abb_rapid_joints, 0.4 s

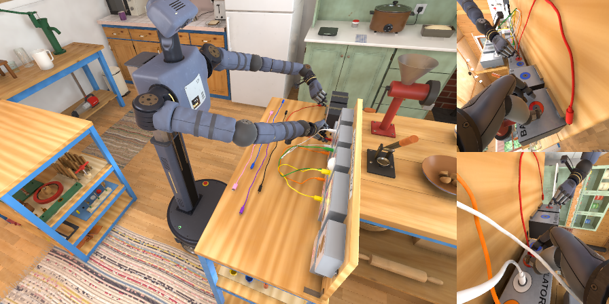R joints 77 -10 -111 46 88 -8 -57, 667 215 917, 75 16 -64, -21 98 0, 0, tips 20 38 123, 16 58 125, 6 45 63, -10 43 56, -22 41 51. L joints 44 58 -43 43 135 -64 -157, 625 523 920, 81 -2 -58, 2 100 0, 14, tips 15 -27 125, 16 -67 126, 6 -44 74, -10 -40 66, -21 -39 60. Torso joints 746. Base. Camera 603 -727 1691, -32 64 -70, 92 38 -7
T_ROB_R: MoveAbsJ [77.3,-10.0,-111.4,46.0,88.1,-8.3,-56.7], vmax, fine, tool0;
T_ROB_R: g_MoveTo 0.0;
T_ROB_R: Set_thumb [20.5,37.8,122.7];
T_ROB_R: Set_index [16.5,58.0,124.8];
T_ROB_R: Set_middle [6.4,44.8,63.0];
T_ROB_R: Set_ring [-10.0,42.5,55.7];
T_ROB_R: Set_little [-21.7,41.5,50.9];
T_ROB_L: MoveAbsJ [43.5,58.0,-42.8,43.1,135.5,-63.5,-157.3], vmax, fine, tool0;
T_ROB_L: g_MoveTo 13.6;
T_ROB_L: Set_thumb [14.9,-26.7,124.7];
T_ROB_L: Set_index [15.6,-67.1,125.9];
T_ROB_L: Set_middle [6.4,-43.6,74.0];
T_ROB_L: Set_ring [-9.8,-39.8,66.4];
T_ROB_L: Set_little [-21.0,-38.8,59.6];
Set_torso [745.8];
Set_base [0.0,0.0,0.0];

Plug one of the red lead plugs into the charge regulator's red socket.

T_ROB_R: MoveAbsJ [77.5,-9.7,-111.4,47.6,76.9,-8.4,-45.5], vmax, fine, tool0;
T_ROB_R: Set_thumb [19.6,64.6,109.8];
T_ROB_R: Set_index [22.2,28.0,109.8];
T_ROB_R: Set_middle [6.4,44.8,63.3];
T_ROB_R: Set_ring [-9.9,43.5,55.7];
T_ROB_R: Set_little [-21.3,41.4,50.9];
T_ROB_L: MoveAbsJ [43.5,58.1,-42.8,43.3,135.5,-63.5,-157.2], vmax, fine, tool0;
T_ROB_L: g_MoveTo 13.5;
T_ROB_L: Set_thumb [14.8,-26.2,124.2];
T_ROB_L: Set_index [15.5,-66.8,125.9];
T_ROB_L: Set_middle [5.7,-43.7,74.2];
T_ROB_L: Set_ring [-10.0,-40.3,66.5];
T_ROB_L: Set_little [-20.7,-38.7,59.7];
